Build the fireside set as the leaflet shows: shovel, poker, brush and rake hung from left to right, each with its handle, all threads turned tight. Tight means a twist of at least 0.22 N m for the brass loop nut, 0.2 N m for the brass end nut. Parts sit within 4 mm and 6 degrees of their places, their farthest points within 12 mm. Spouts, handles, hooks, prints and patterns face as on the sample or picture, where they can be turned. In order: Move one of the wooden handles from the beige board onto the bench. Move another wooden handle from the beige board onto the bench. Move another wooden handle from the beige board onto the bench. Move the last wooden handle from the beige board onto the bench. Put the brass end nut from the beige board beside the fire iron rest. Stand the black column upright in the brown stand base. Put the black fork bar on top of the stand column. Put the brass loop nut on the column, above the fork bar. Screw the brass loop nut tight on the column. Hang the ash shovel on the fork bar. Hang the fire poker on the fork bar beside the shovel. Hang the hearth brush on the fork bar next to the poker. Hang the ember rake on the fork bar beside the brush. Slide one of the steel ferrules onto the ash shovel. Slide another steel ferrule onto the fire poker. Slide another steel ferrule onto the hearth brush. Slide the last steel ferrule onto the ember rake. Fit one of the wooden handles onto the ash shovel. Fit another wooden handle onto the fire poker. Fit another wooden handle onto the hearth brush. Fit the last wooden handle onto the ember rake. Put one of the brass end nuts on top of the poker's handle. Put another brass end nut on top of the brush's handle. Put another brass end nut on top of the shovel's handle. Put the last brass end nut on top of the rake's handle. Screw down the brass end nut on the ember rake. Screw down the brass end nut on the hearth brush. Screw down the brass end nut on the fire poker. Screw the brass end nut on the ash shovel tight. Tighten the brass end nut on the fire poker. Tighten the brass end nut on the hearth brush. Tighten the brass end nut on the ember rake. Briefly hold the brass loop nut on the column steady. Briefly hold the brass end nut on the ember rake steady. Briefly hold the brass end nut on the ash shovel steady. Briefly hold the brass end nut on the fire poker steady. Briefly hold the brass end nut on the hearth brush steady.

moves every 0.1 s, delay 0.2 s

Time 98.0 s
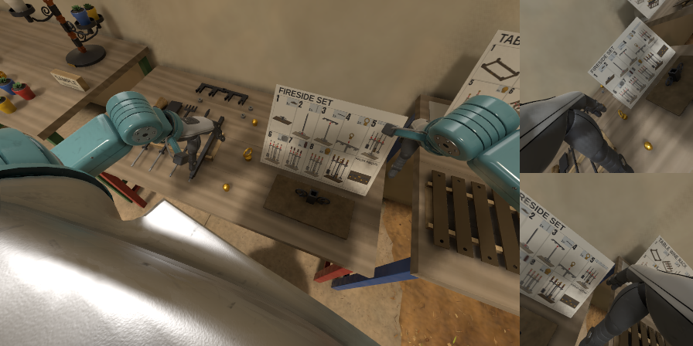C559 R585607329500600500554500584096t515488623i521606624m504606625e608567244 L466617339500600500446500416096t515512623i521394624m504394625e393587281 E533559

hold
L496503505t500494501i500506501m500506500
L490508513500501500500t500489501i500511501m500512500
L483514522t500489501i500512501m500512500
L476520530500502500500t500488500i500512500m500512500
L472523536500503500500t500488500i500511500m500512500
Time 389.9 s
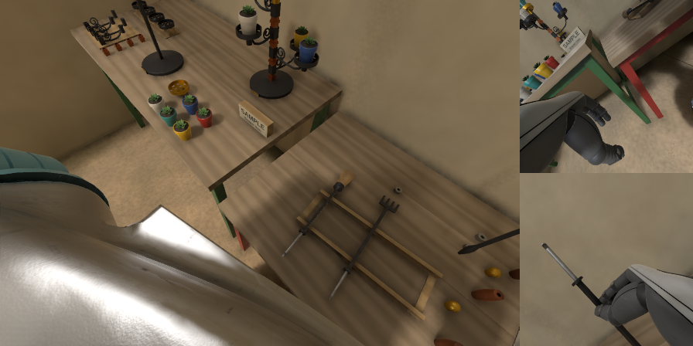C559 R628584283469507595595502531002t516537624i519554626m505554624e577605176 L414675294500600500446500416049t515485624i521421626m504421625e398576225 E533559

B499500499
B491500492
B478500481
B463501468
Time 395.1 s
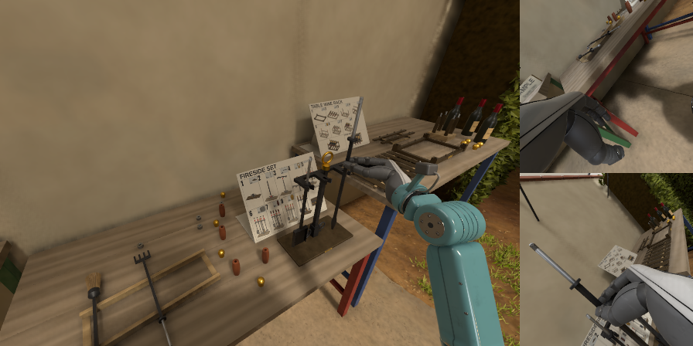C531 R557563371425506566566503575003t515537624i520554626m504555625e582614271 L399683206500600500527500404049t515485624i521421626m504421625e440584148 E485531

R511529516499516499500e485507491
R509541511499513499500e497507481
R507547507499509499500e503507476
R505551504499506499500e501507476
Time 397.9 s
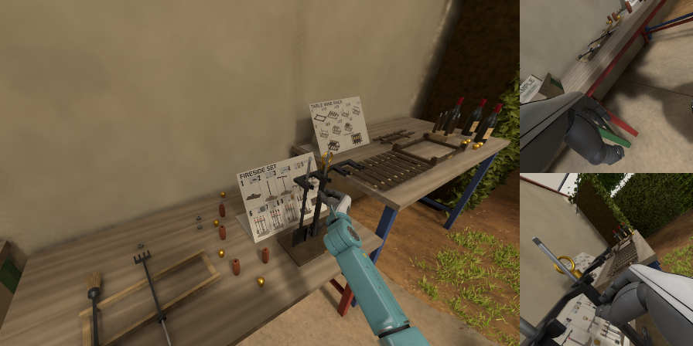C531 R555609401458513590591502542003t515537624i520554626m504555625e568614279 L399683206500600500527500404049t515485624i521421626m504421625e440584148 E485531

hold
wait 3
R500500501
hold
hold
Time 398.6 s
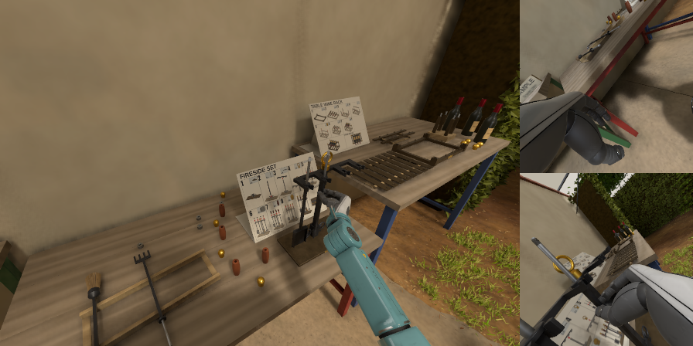C531 R555609401458513590591502542003t515537624i520553626m504555625e568614278 L399683206500600500527500404049t515485624i521421626m504421625e440584148 E485531

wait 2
Rt503515495i500489496m500495498
Rt501505499i500496499m500498500
Rt500499500i500501500m500501500
Rt500499500
Rt500499499i500502499m500502499
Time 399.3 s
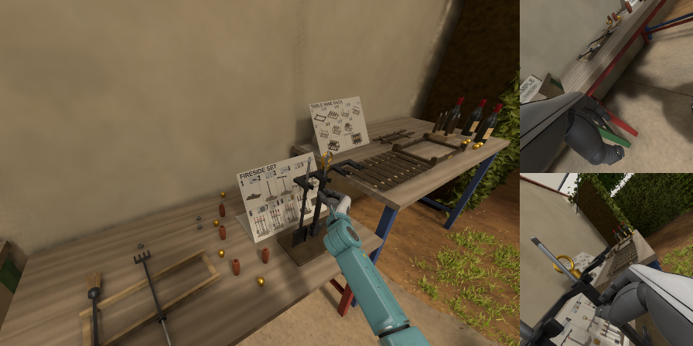C531 R555609401458513590591502542004t515536624i520554626m504555626e568614279 L399683206500600500527500404049t515485624i521421626m504421625e440584148 E485531

Rt500498500i500502500m500503500
Rt501495500i499507500m500506500
Rt501491500i500512500m500509500
Rt501494500i501509500
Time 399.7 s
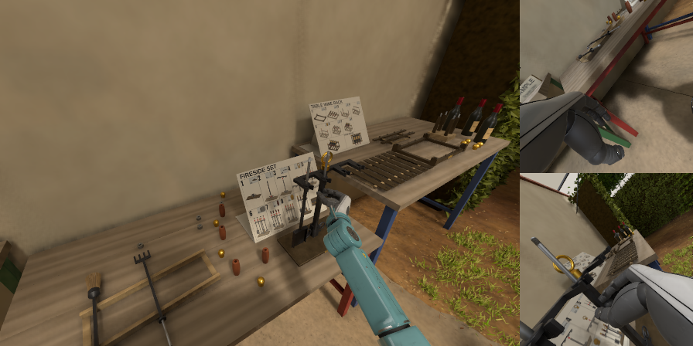C531 R555609402458513590591502542008t514534624i520556626m504558625e568614279 L399683206500600500527500404049t515485624i521421626m504421625e440584148 E485531

Rt500497500
hold
hold
hold
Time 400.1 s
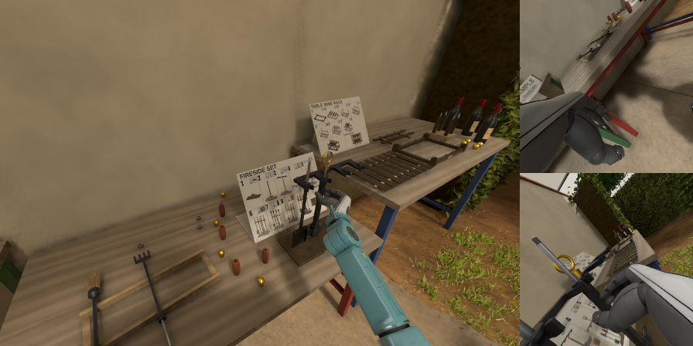C531 R555609402458513590591502542025t515526624i521566626m504566625e568614279 L399683206500600500527500404049t515485624i521421626m504421625e440584148 E485531

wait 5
R504500490
R508500480500499499500t500499500i500502500m500502500
R506501470501497497500
R499500467501494494500
R486500472502491490500e522503478
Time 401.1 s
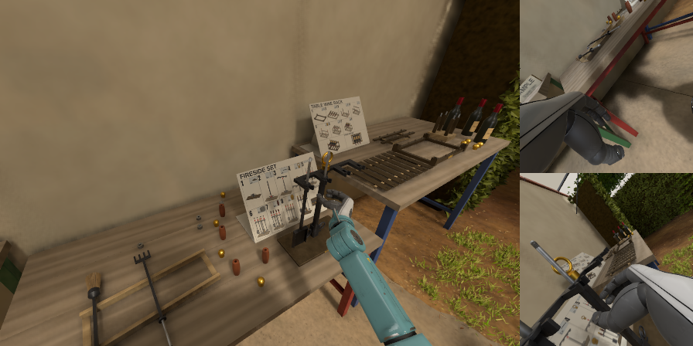C531 R557609397457514589590502543026t515526624i521567626m504567625e571616275 L399683206500600500527500404049t515485624i521421626m504421625e440584148 E485531

R475499481502489488500
R470500485502488487500
R470499486502487486500
R470499485502487486500
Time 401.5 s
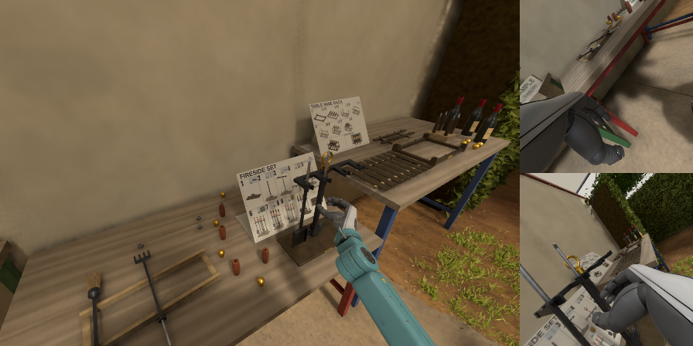C531 R551609386449518584584490553028t515526624i521568626m504568625e579617266 L399683206500600500527500404049t515485624i521421626m504421625e440584148 E485531

R470499486502487486500e518493502
R469499486503487487500e518491504
R470499486503487487500e517491507
R471499486502487487500e517490509
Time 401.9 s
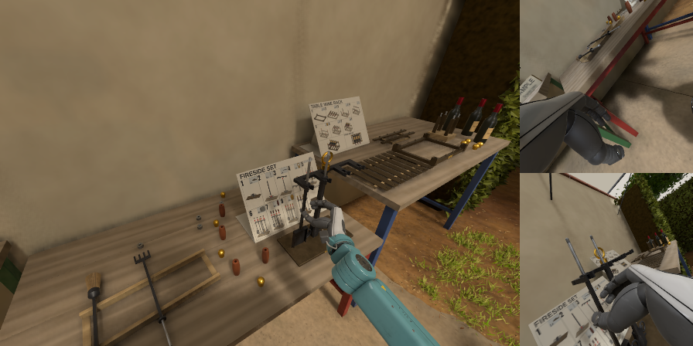C531 R538609379439527574569472567028t515526624i521568626m504568625e585616265 L399683206500600500527500404049t515485624i521421626m504421625e440584148 E485531

R473499486501487486500e517488511
R474498486502487486500e517486513
R475498486502487487500
R477498486502487487500
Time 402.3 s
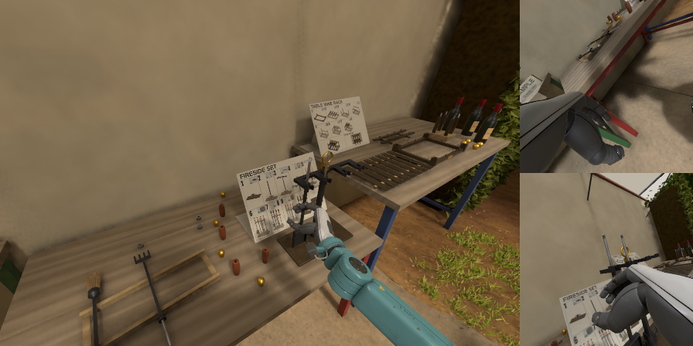C531 R525609373433538563549458577028t515526624i521568626m504568625e592612268 L399683206500600500527500404049t515485624i521421626m504421625e440584148 E485531

R478498487502487486500
R479499487502487486500
R481499487502487487500
R482498486502487487500
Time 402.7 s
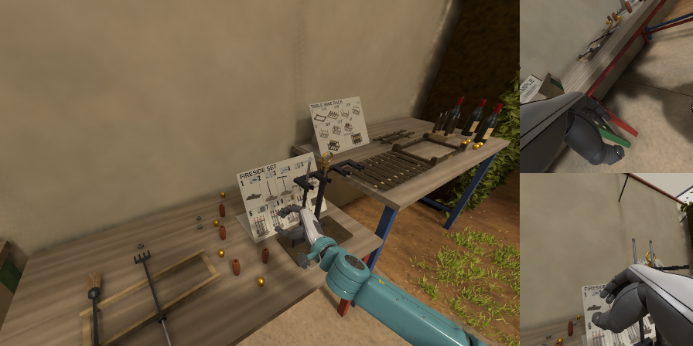C531 R515609366431550552524448582028t515526624i521568626m504568625e598605275 L399683206500600500527500404049t515485624i521421626m504421625e440584148 E485531

R481498486502487486500
R481498487502487486500
R481499487502487486500
R481499487502487487500
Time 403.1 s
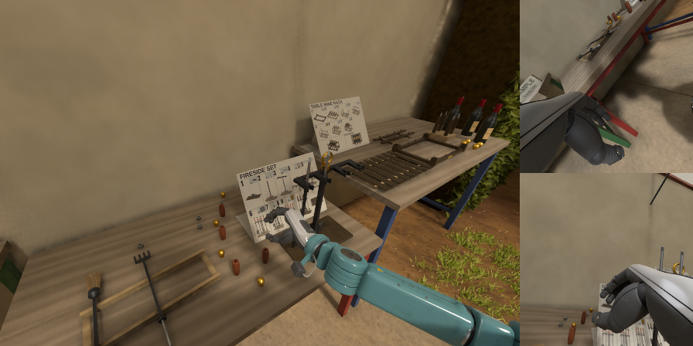C531 R507609360433562541498443582028t515526624i521568626m504568625e602597283 L399683206500600500527500404049t515485624i521421626m504421625e440584148 E485531

R481498486502487487500
R482499486502487486500
R483501486502487486500e495476523
R484505486501487486500e493478521
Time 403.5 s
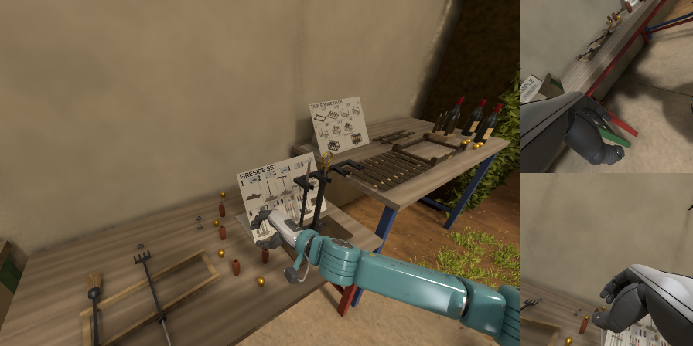C531 R499609354440574531471443577028t515526624i521568626m504568625e602588292 L399683206500600500527500404049t515485624i521421626m504421625e440584148 E485531

R486509486501488487500e492481518
R488513485502488487500e491485516
R490518485502487486500e491487514
R493522485502487486500e490489512
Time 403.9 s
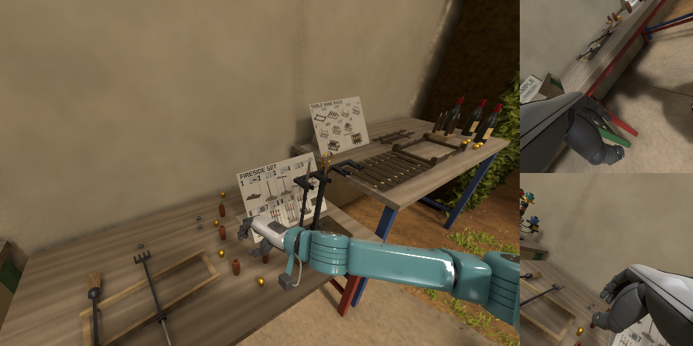C531 R492612348451584523447450568028t515526624i521568626m504568625e600579301 L399683206500600500527500404049t515485624i521421626m504421625e440584148 E485531

R495526485502487487500
R497531484502487487500
R499534484502488486500
R500536483502488486500
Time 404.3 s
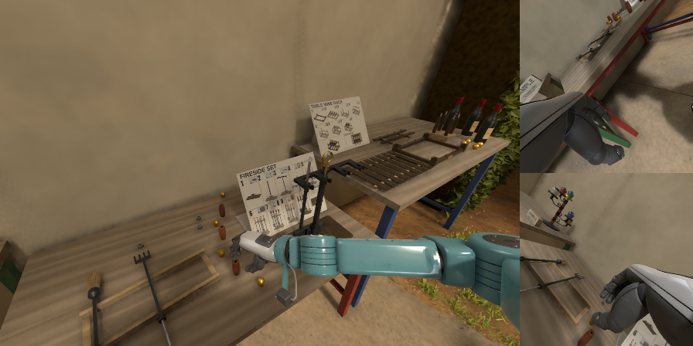C531 R490621341465592519426461555028t515526624i521568626m504568625e596575306 L399683206500600500527500404049t515485624i521421626m504421625e440584148 E485531

R501537484502487486500
R500537484501487486500
R500537484501488486500e480498509
R501537483502488487500e479500508
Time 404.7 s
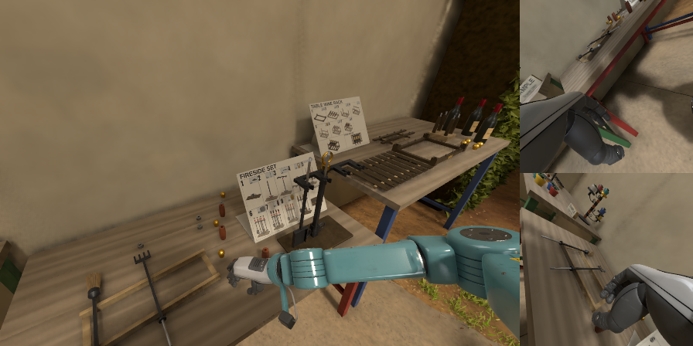C531 R490636334481597517411476538028t515526624i521568626m504568625e590574309 L399683206500600500527500404049t515485624i521421626m504421625e440584148 E485531

R501535484502488488500
R501528488501491490500
R500519492501494493500
R500509495501497496500
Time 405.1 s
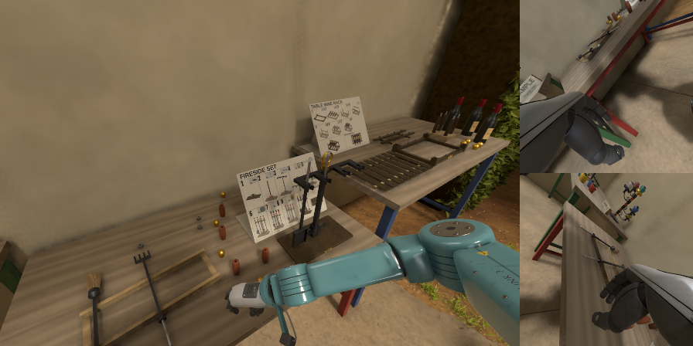C531 R491652327497598517402493521028t515526624i521568626m504568625e582575312 L399683206500600500527500404049t515485624i521421626m504421625e440584148 E485531

R500503498
hold
hold
B501500503
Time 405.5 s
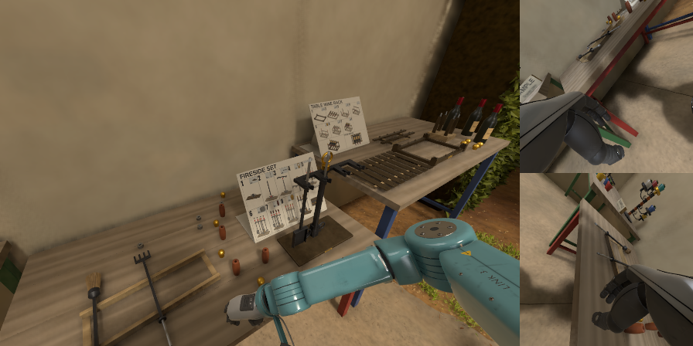C531 R491657325503598519401500515028t515526624i521568626m504568625e578576313 L399683206500600500527500404049t515485624i521421626m504421625e440584148 E485531

B504500511
B509499522
B514498533
B519498543
B522498553
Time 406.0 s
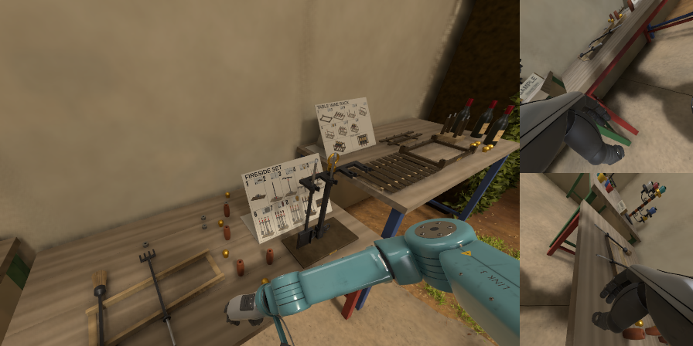C531 R491657325503598519401500515028t515526624i521568626m504568625e578576314 L399683206500600500527500404049t515485624i521421626m504421625e440584148 E485531

B525498561
B528498567
B531498572
B532498576
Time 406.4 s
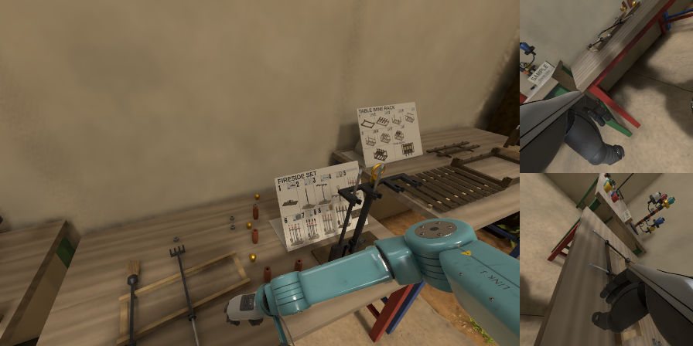C531 R491657325503598518401500515028t515526624i521568626m504568625e578576313 L399683206500600500527500404049t515485624i521421626m504421625e440584148 E485531

B532499578
B532499578
B531498575
B530498571
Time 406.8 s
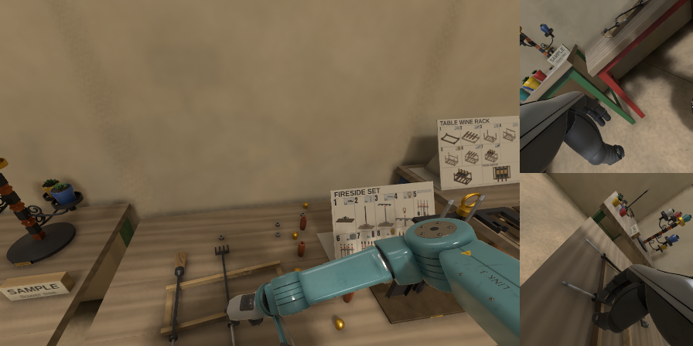C531 R491657325503598518401500515028t515526624i521568626m504568625e578575313 L399683206500600500527500404049t515485624i521421626m504421625e440584148 E485531

B527498566
B524498560
B521498552
B518499542
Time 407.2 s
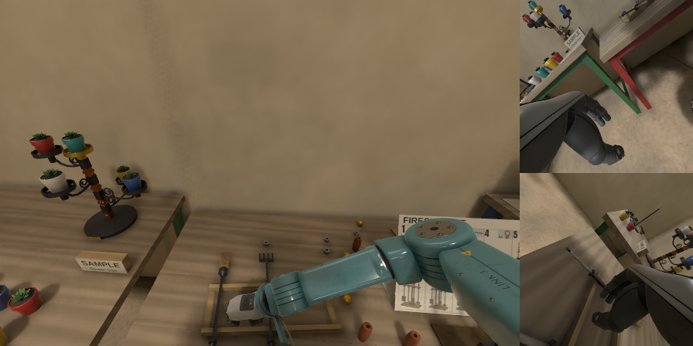C531 R491657325503598518401500515028t515526624i521568626m504568625e578575313 L399683206500600500527500404049t515485624i521421626m504421625e440584148 E485531

B513499532
B508499521
B504499509
hold
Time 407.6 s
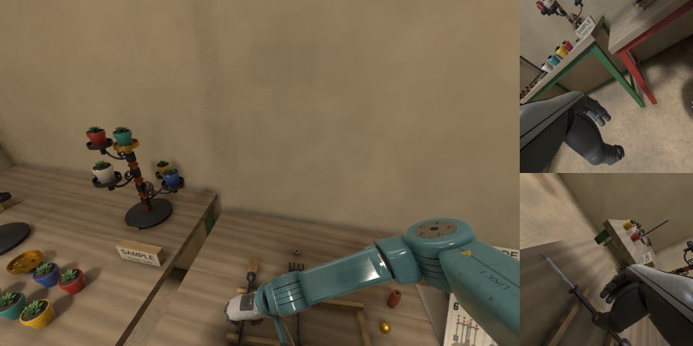C531 R492657325503598518401500515028t515526624i521568626m504568625e578575313 L399683206500600500527500404049t515485624i521421626m504421625e440584148 E485531

hold
hold
hold
hold
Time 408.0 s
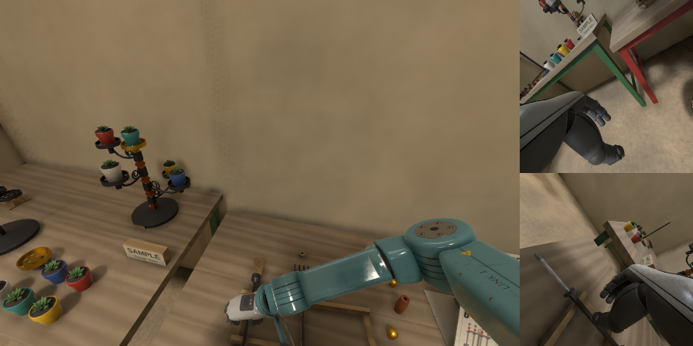C531 R491657325503598518401500515028t515526624i521568626m504568625e578575313 L399683206500600500527500404049t515485624i521421626m504421625e440584148 E485531

Re502504498
Re506513492
Re509521487
R500500500e509525484
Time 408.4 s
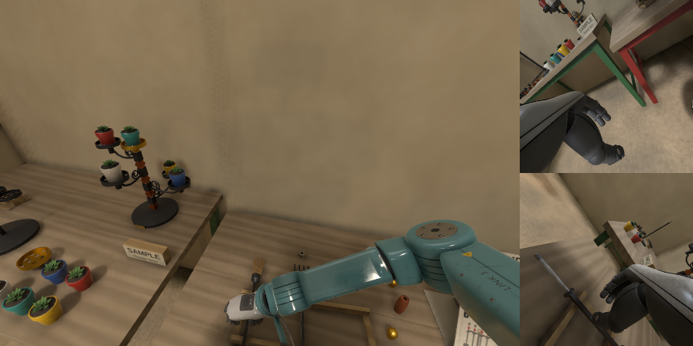C531 R491657325503598518401500515028t515526624i521568626m504568625e578576313 L399683206500600500527500404049t515485624i521421626m504421625e440584148 E485531

Re508526482
Re506526480
Re505526479
Re502526478
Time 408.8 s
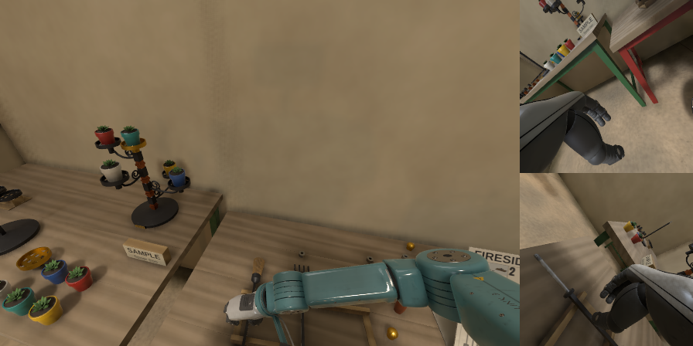C531 R491657325503598518401500515028t515526624i521568626m504568625e582586307 L399683206500600500527500404049t515485624i521421626m504421625e440584148 E485531

Re500526477
Re498526476
Re495526475
Re493525474
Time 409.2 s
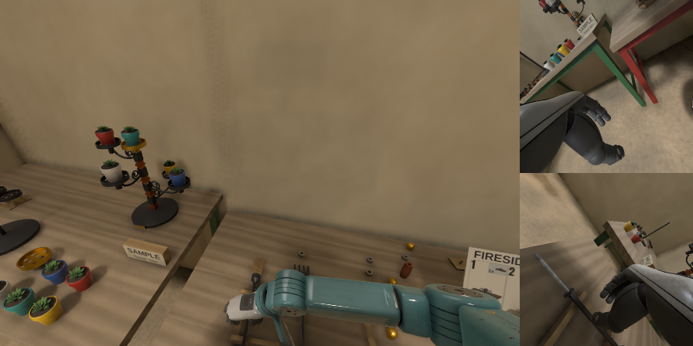C531 R491657325503598518401500515028t515526624i521568626m504568625e583597298 L399683206500600500527500404049t515485624i521421626m504421625e440584148 E485531

Re490524472
Re491518478
hold
hold
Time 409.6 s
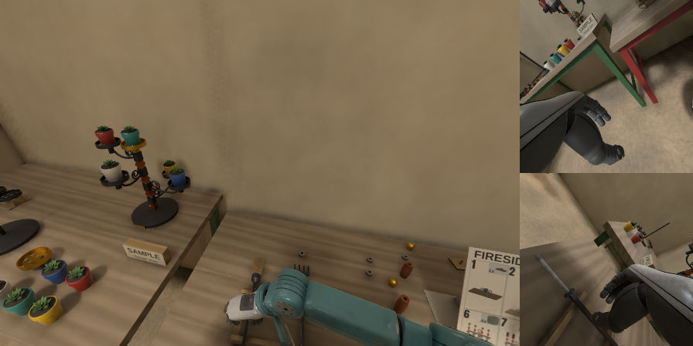C531 R491657325503598518401500515028t515526624i521568626m504568625e580607287 L399683206500600500527500404049t515485624i521421626m504421625e440584148 E485531

hold
R500500500
hold
R500500497
R499501494
R499501495
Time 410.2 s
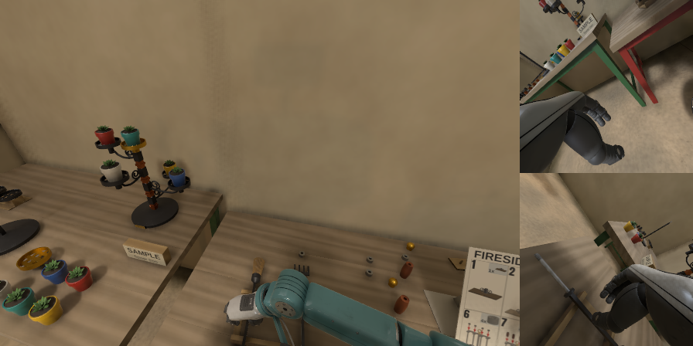C531 R491657325503598518401500515028t515526624i521568626m504568625e579609284 L399683206500600500527500404049t515485624i521421626m504421625e440584148 E485531

hold
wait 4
R500500499
hold
hold
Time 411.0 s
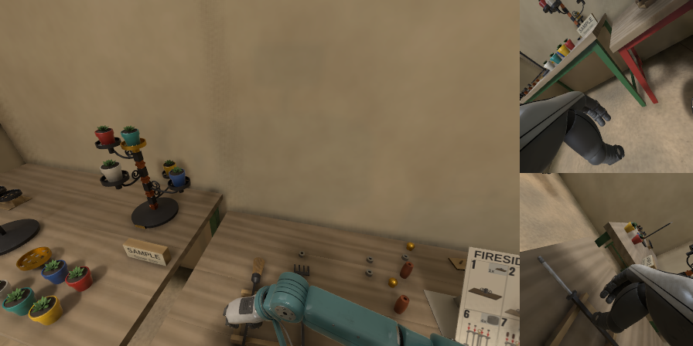C531 R491657323503598519401500515028t515526624i521568626m504568625e579610283 L399683206500600500527500404049t515485624i521421626m504421625e440584148 E485531

hold
R501509502
R502519503499500500500
R501523504
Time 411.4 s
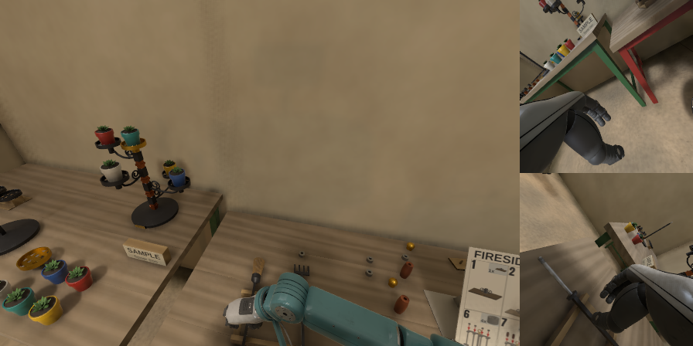C531 R491658323503598519401500515028t515526624i521568626m504568625e579610283 L399683206500600500527500404049t515485624i521421626m504421625e440584148 E485531

R501522504
R501519504
R500515503
R500509502
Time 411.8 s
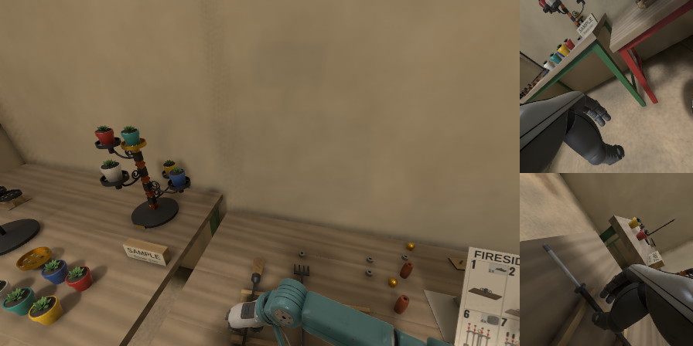C531 R492667325503598517401500515028t515526624i521568626m504568625e578610282 L399683206500600500527500404049t515485624i521421626m504421625e440584148 E485531

hold
hold
Rt500503500i500496499m500497500
Rt500505500i500493500m500495500
Rm500495500
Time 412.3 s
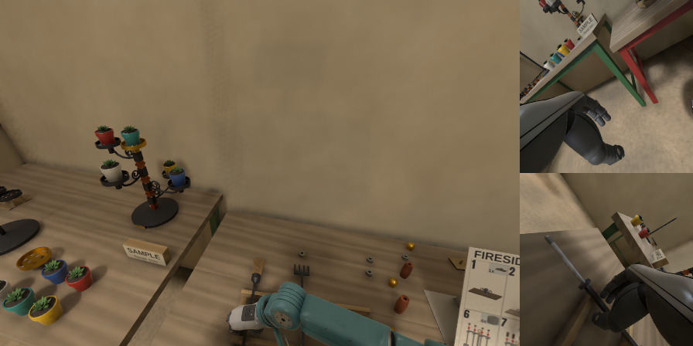C531 R492670325503598518401500515028t515526624i521568626m504568625e577611282 L399683206500600500527500404049t515485624i521421626m504421625e440584148 E485531

Rt500504500i500495500m500495500
Rt500503500i500493500m500495500
Rt500503500m500495500
Rt500504500i500494500m500495500
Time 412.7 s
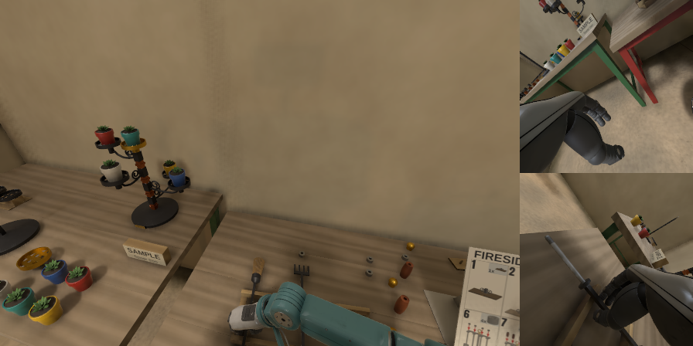C531 R492670325503598518401500515017t515530624i521562626m504563625e577611282 L399683206500600500527500404049t515485624i521421626m504421625e440584148 E485531

Rt500504500i500493499m500495500
Rt500504500m500495500
Rt500499500i500498499m500495500
Rt500505499i500496499m500499499
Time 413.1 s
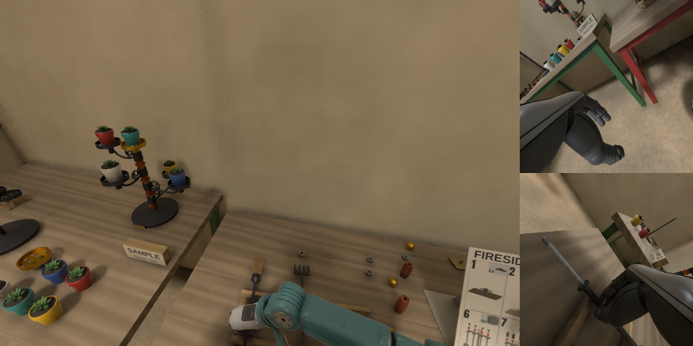C531 R492670325503598518401500515007t515534624i521555626m504557626e577611282 L399683206500600500527500404049t515485624i521421626m504421625e440584148 E485531

Rt501513496i499491497m500498498
Rt502521492i499487495m500496497
Rt502522492i499486494m501494497
Ri499485493m501493497
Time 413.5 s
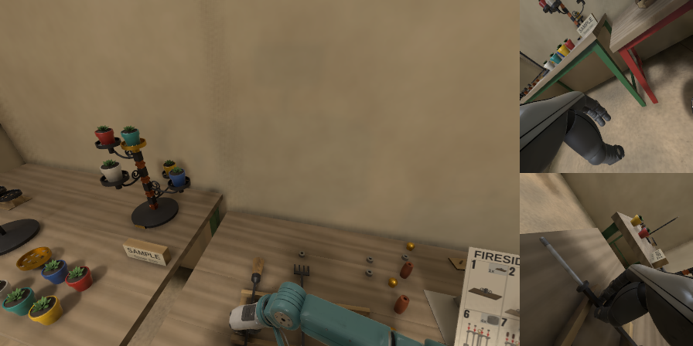C531 R492670325503598518401500515004t515534625i521553626m504554625e577611282 L399683206500600500527500404049t515485624i521421626m504421625e440584148 E485531

hold
hold
R500491502496499501500t503521492m500494497
R500482505491500501500
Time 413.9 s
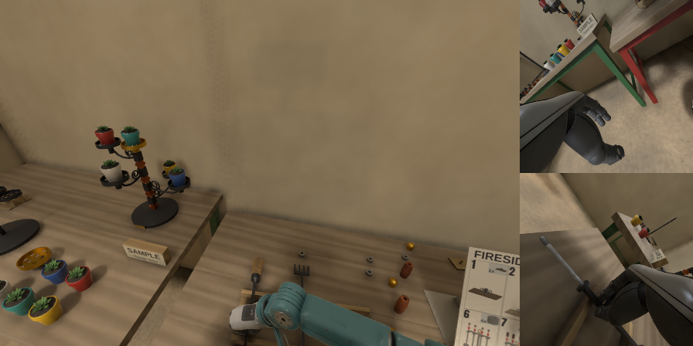C531 R492670326503598518401500515003t515535624i522552626m505554625e577611282 L399683206500600500527500404049t515485624i521421626m504421625e440584148 E485531

R501472511487500502500
R502467514484500503500
R502465517482501503500
R501465519482501503500
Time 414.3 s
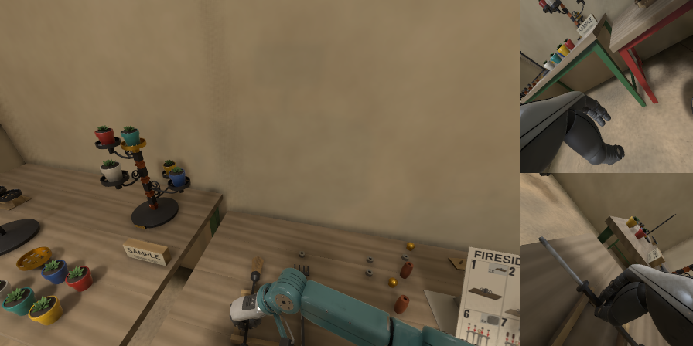C531 R492664327501600506401500515003t515535624i522552625m504554625e577608287 L399683206500600500527500404049t515485624i521421626m504421625e440584148 E485531

R498467521482503503500
R495470522483505503500
R491474523484508504500
R488478524486512504500
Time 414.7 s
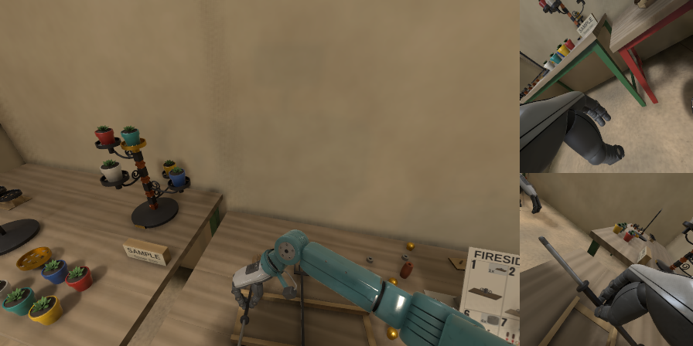C531 R492649334496598481402500517003t515535624i522552625m504554625e573601297 L399683206500600500527500404049t515485624i521421626m504421625e440584148 E485531

R487482524489514503500
R487484524490515503500
R489485524490515504500
R491486524491515505500
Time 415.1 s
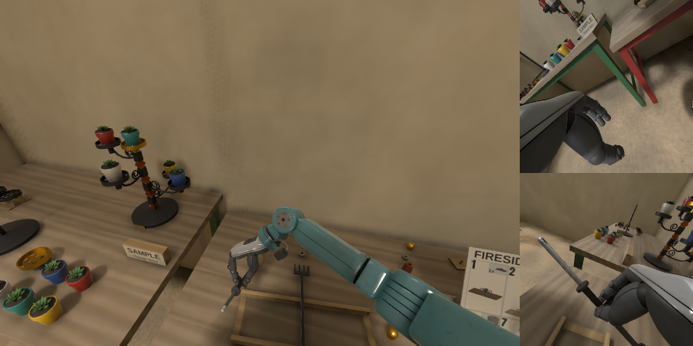C531 R487639343486591462405499532003t515535624i522552625m504554625e565596303 L399683206500600500527500404049t515485624i521421626m504421625e440584148 E485531

R494486525491515506500
R496488525491515506500
R499488526491515506500
R501490525492515507500
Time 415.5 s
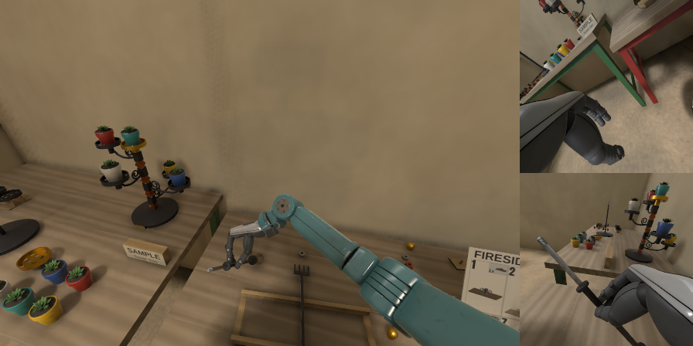C531 R483632353471584453415499552003t515535624i522552625m504554625e559592306 L399683206500600500527500404049t515485624i521421626m504421625e440584148 E485531

R504490524492515507500
R506491523492515507500
R509491523493515508500
R511492522494515509500
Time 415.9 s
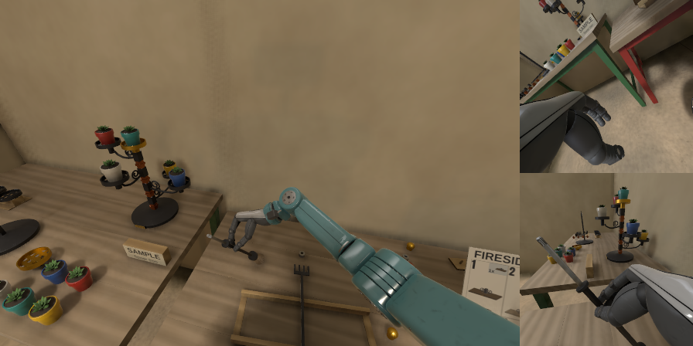C531 R482627364452573452428499570003t515535624i522552625m504554625e557589308 L399683206500600500527500404049t515485624i521421626m504421625e440584148 E485531

R514493520494515509500t504522492i498486494
R515493518494515509500
R516493516494515510500
R517493514495515510500
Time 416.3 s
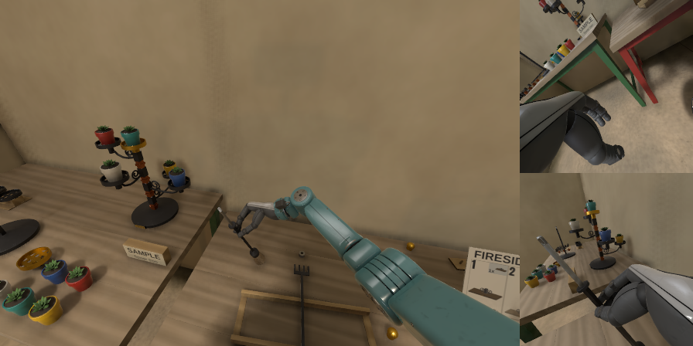C531 R486623373434561457445499584003t515535624i522552625m504554625e559590308 L399683206500600500527500404049t515485624i521421626m504421625e440584148 E485531

R519492512496515510500
R520491510497514510500
R522491508497514511500
R522492505497515511500
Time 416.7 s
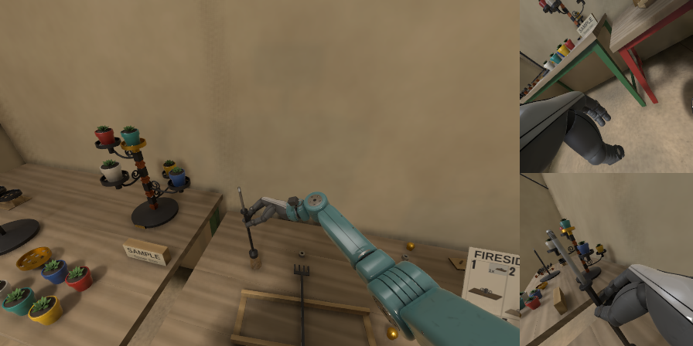C531 R493620380418548469465500594003t515536624i522553626m504554625e564595304 L399683206500600500527500404049t515485624i521421626m504421625e440584148 E485531

R522492503498515511500
R521492501499514510500
R517493500499511508500
R512495500499507506500
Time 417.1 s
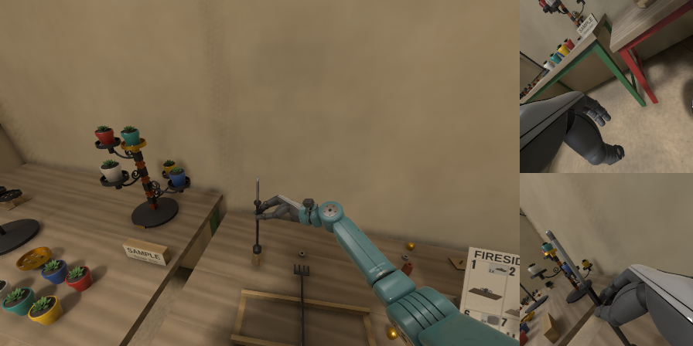C531 R502616383406533487486500599003t515536624i522553626m504554625e571602296 L399683206500600500527500404049t515485624i521421626m504421625e440584148 E485531

hold
R501499500500501501500
hold
Rt504521492i497484493
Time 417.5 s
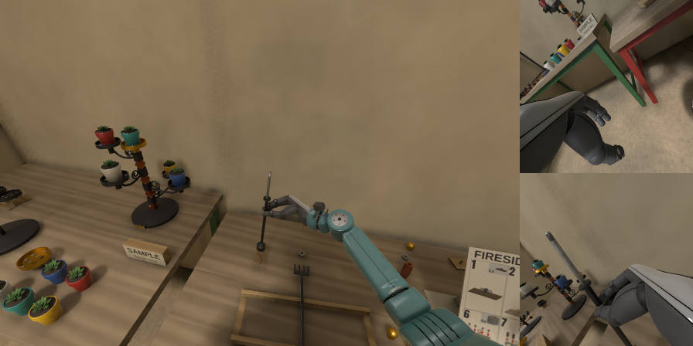C531 R507613384403524497497500600003t516536624i522553626m504554625e574605291 L399683206500600500527500404049t515485624i521421626m504421625e440584148 E485531

R501499500
R508497498500503500500
R516494496500507500500i503485494e519503488
R526492494499511499500
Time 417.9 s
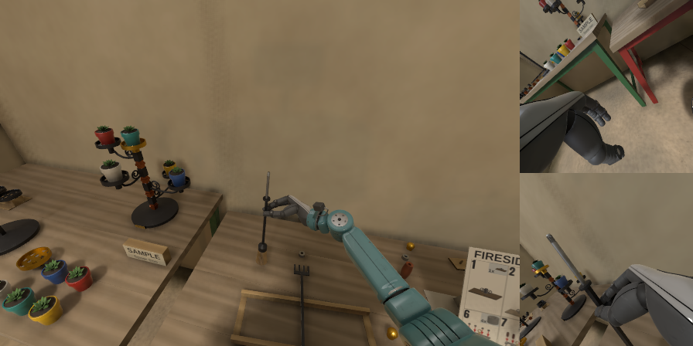C531 R507613383403524498498500600002t515536624i517553626m504554625e574606291 L399683206500600500527500404049t515485624i521421626m504421625e440584148 E485531

R532489492499514499500
R535487491499516499500i498484493m500496498
R535486491499516499500
R536486491499516499500m500493497
